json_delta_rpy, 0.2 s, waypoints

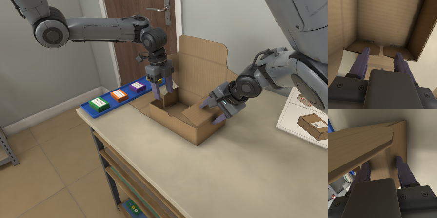R 383 -100 85, 7 62 -78, -8 -78 -62, 56. L 399 120 82, 0 -8 -100, -99 11 -1, 54. Base. Camera -183 -434 560, 59 57 -57, 65 -76 -8

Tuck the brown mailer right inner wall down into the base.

{"right": {"position": {"x": 1.6, "y": 7.0, "z": -11.8}, "rotation": {"roll": -17.3, "pitch": -4.9, "yaw": -2.4}, "grip": 0.56}, "left": {"position": {"x": -0.9, "y": -0.5, "z": -6.5}, "rotation": {"roll": -0.1, "pitch": 0.5, "yaw": 0.0}, "grip": 0.59}, "base": {"forward": 0.1, "left": 0.0, "turn_left": 0.0}}
